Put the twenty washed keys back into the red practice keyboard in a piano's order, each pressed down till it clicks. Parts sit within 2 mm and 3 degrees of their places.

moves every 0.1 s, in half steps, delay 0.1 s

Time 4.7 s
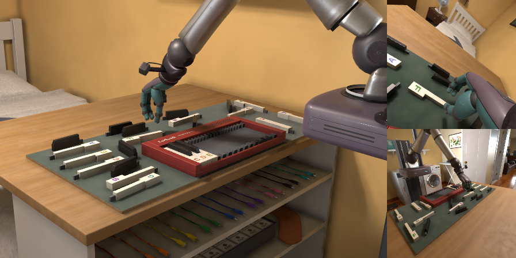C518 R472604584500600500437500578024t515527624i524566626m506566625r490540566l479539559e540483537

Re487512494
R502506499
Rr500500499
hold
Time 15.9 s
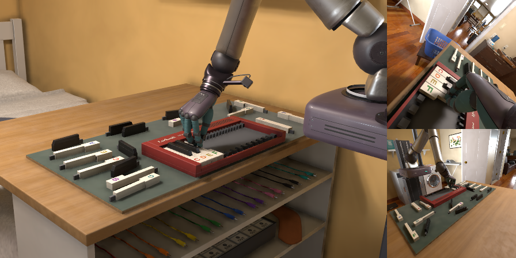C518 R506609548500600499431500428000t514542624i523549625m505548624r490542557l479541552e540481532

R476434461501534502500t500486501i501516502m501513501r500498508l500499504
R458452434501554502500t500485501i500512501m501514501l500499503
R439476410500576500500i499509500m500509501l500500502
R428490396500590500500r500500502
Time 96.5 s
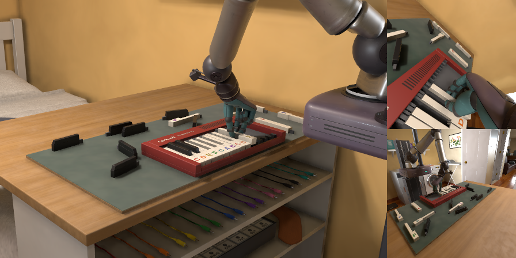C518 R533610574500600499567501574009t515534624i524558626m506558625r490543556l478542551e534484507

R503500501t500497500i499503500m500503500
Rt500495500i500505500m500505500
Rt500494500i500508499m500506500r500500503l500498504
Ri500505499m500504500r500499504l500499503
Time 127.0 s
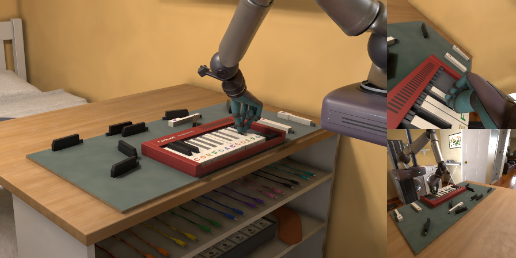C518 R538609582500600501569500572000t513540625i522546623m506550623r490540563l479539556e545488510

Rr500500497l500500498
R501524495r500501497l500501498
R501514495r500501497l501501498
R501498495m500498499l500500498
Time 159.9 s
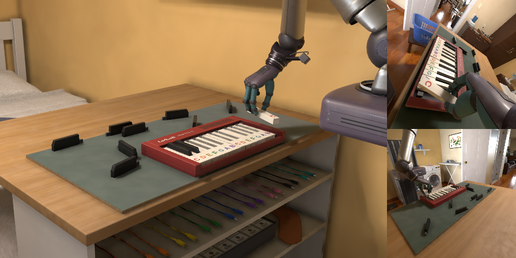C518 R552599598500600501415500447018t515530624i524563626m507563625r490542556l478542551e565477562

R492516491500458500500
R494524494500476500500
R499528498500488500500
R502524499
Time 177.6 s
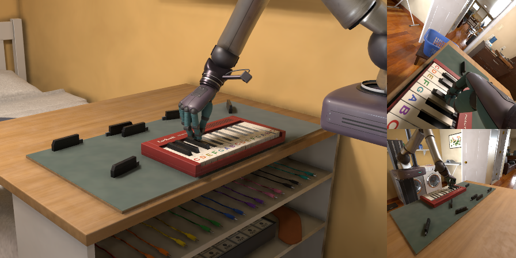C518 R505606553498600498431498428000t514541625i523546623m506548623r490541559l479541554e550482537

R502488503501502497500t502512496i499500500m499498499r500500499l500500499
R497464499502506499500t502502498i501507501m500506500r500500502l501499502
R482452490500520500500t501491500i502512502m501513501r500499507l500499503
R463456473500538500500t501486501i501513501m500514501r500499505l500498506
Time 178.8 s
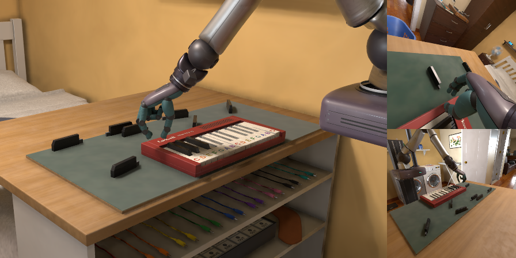C518 R476599535500600499401500512022t515528624i524565625m506565625r491540566l478539560e553477517

R436510452502566499500e466544471
R460520468500542500500e470542476
R483524482500522500500e478534478
R495520491e486522485
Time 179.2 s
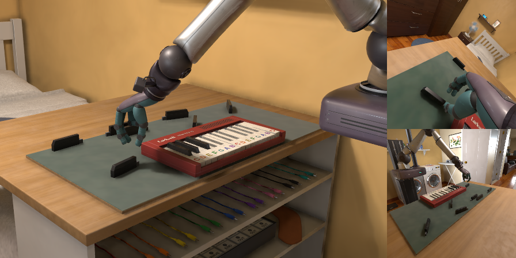C518 R464601526500600499414500552022t515528624i524565625m506565625r491540566l478539560e548483513

hold
R501504502
hold
hold
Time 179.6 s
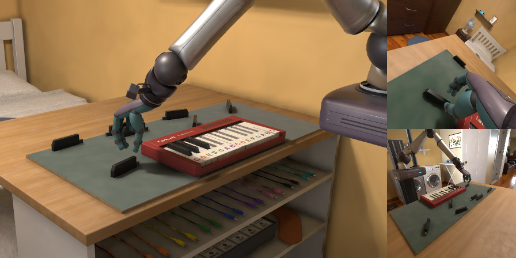C518 R463604525500600499416500555022t515528624i524565625m506565625r491540566l478539560e546486512

hold
R498508492
R495518487
R492530484503500501500
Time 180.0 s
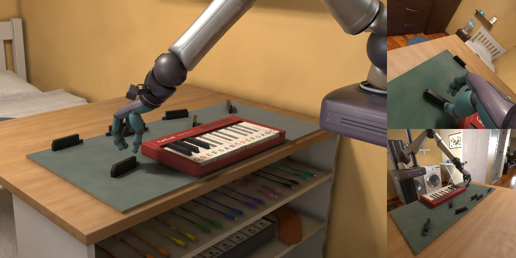C518 R462605525500600499416500555022t515528624i524565625m506565625r491540566l478539560e546486511

R494534485
R496532489
R500528496500500500500t500505500i500497500m500496500
R502518499
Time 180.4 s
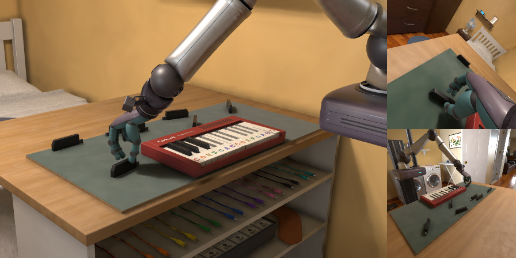C518 R461610523500600501416499555022t515528624i524565625m506565625r491540566l478539560e544491508

R502512499i500497500m500496500
R502504499t500504500i500497500m500495500
Rt500504500i500497500
Rt500504500i500496500m500495500
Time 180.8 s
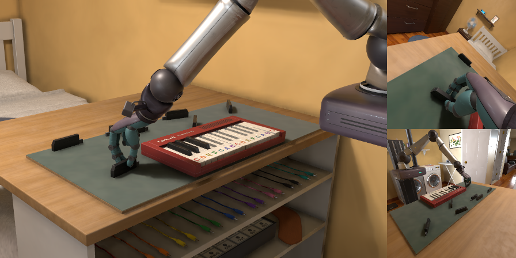C518 R461613522500600500416500555011t515534624i524561625m506559625r491540566l478539560e542493507

Rt500499500i500496500m499500500
hold
Rm500501500
Rt500507498i500500499m500497499r499500499
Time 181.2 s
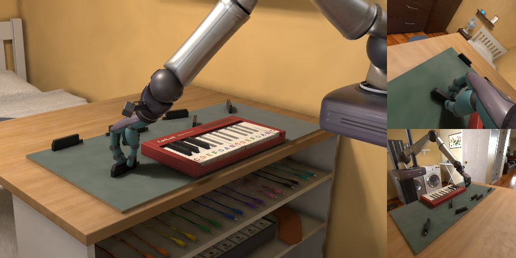C518 R461613523500600500416500555010t515533625i524558625m506559625r491540566l478539560e542493507

Rt501512497i499497499m500494498r500500497l501501498
Rt501515496i499495498m500493497
Rt501513496i499494498m500493497r500500497l501501497
R503492501t501512496r500500497
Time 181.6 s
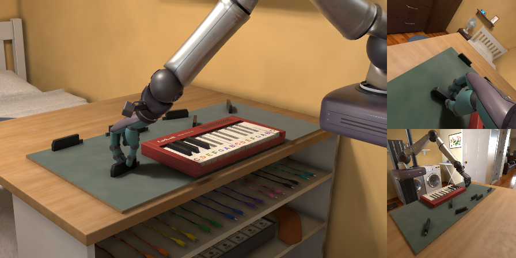C518 R461613523500600500416500555006t515537624i524558625m506558625r490540564l479540558e542493507

R503480501l500500498
R503454501r500500497l500500498
R507422503500498500500
R519412512500486500500r500500497l500501498
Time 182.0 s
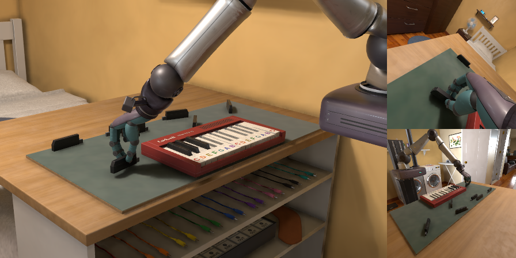C518 R461608523500600500416500555006t515537624i524558625m506558625r490540560l479540555e543491508

R539424526500470500500
R565452547500448500500r500501498l500501498
R593476566500426500500
R616490582500408500500e540454544
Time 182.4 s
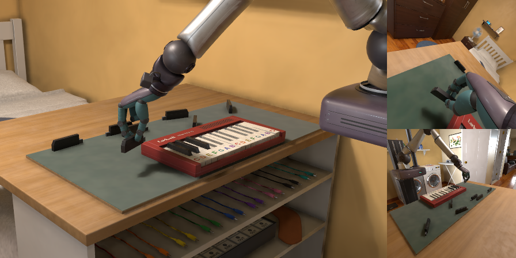C518 R467597528500600501407499537006t515537624i524558625m506558625r490540558l478541553e551479515

R634498592500396500500r499501499l500501498e531466556
R643500594499392498500e522478575
R644502596499392498500
R634502588496398498500r500501499
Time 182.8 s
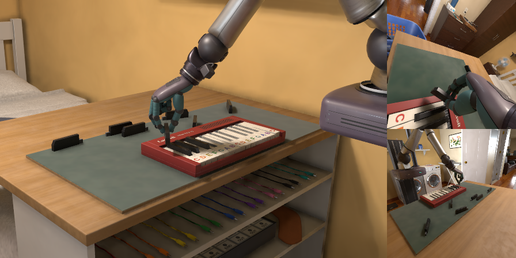C518 R488596543499600502402499479006t515537624i524558625m506558625r490541557l478542551e557472524

R618504576496410498500
R594508560498430497500
R566516544499450498500
R540524528499470498500
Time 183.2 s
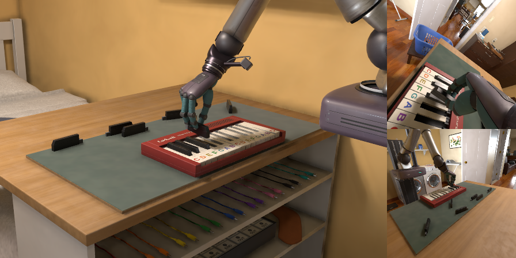C518 R506597555499600500424500435006t515537624i524558625m506558625r490542556l478542551e558473537

R521532515499484498500
R510528506
R504520502
R503510501
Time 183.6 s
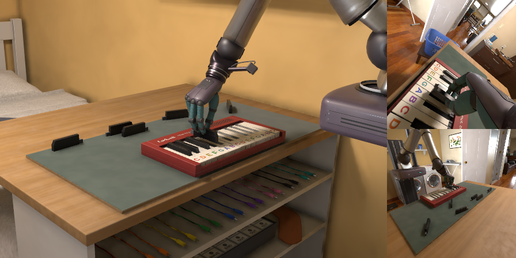C518 R510602558500600500431500428006t515537624i524558625m506558625r490542556l478542551e555477541

hold
R503502501
hold
hold
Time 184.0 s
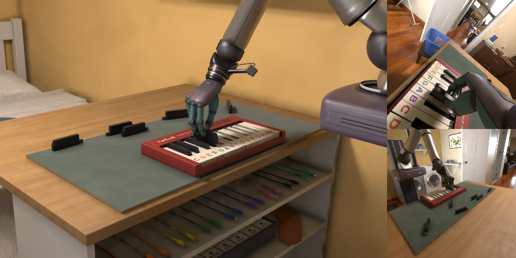C518 R510603558500600500431500428006t515537624i524558625m506558625r490542556l478542551e554478542

hold
R501498502500496504500
R498498504501494509500
R499498503504496511500
R503500501508498514500
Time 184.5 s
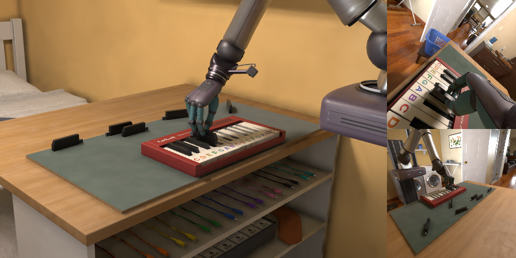C518 R509603558497600500432498426006t515537624i524558625m506558625r490542556l478542551e554478543

R505500497510500513500
R505502497509500511500
R505506497
R506510499
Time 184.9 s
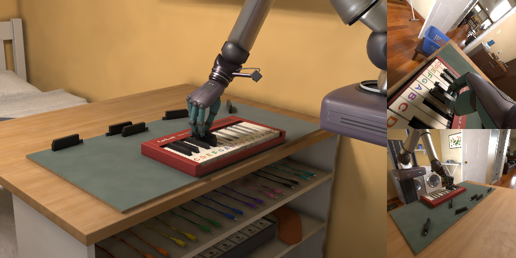C518 R509604558491599505433498426006t515537624i524558625m506558625r490542556l478542551e556476543

R506512499
R506512499
R502512499498500497500
R501512502494500494500
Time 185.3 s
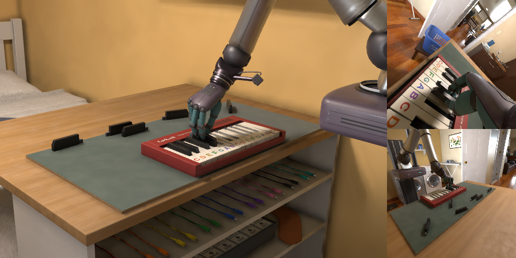C518 R510606558490599506433498426006t515537624i524558625m506558625r490542556l478542551e555477544

R498512504492500491500
R498508504489500490500t500508498i499496499m499494498r500501500
R499504503t500503499i500499499m500498499
Rt500499500i500501500m500502500r500499500
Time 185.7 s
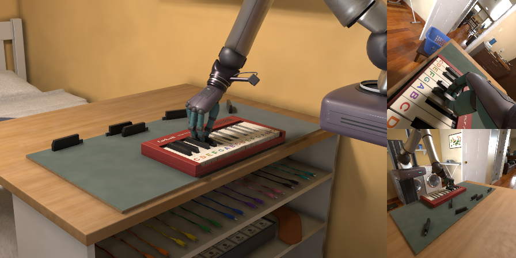C518 R509607558495600501433497426007t515536624i524558625m506557625r490543556l478542551e553480545

Rt500498499i500504500m500504500r500499500
Rt500497499i500504500m500505500
Rt500498500i500502500m500505501
hold
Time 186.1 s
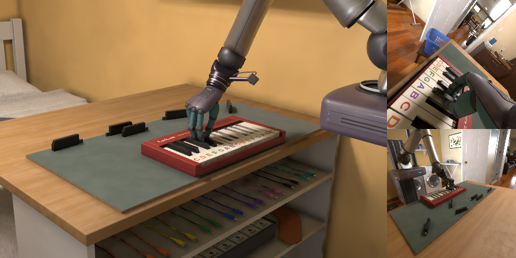C518 R509608558496600500432497426012t515533624i524561624m506558623r490542556l478542551e553481545

Rm500506502
Rm500507503
Rm501507503
Rm501508503
Rm501509503
hold
Rm500510503
hold
R500494496m500511504
R500480496
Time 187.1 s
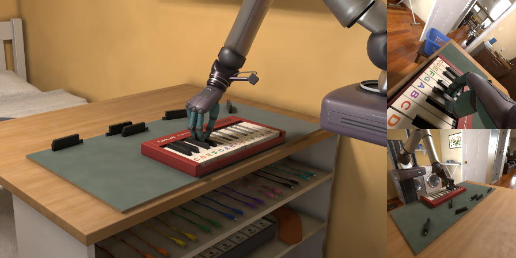C518 R510608559496600500432497426014t515532624i524561625m506560624r490542556l478542551e553481545

R501472497501500497500t500506500i500497501m500499502r500498510l501497509
R504474500m500495500
R507484503500502496500i500496500m500491498
R509492507499502494500t500505500i500494500m500492499
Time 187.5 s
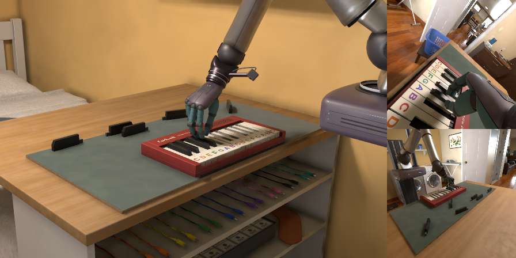C518 R509604558497600500432498426010t515536625i524559626m506561627r490540564l479539557e554479543

R508500505499502494500t500505500i500494500m500494500
R507504503t500505500i500495500m500495500
R504512500t500503499m500498499
R502520499t500507497i499496498m500496498r500501498l500500499
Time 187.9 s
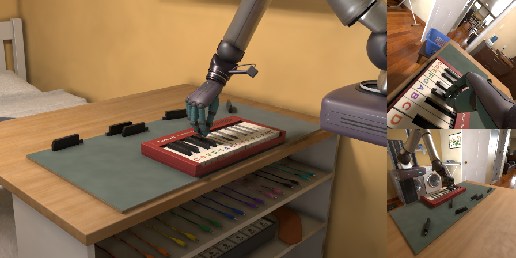C518 R510604559500600500432500427000t515541625i524553626m506553626r490540566l479539560e554479543

R501524497t501512496i498494498m499494497r500500497l500500497
R499528498t501509497i499496498m499495498r500500497l501500497
R500530500t501503499i500499500m500499500r500500497
R502530503r500500497l501500498
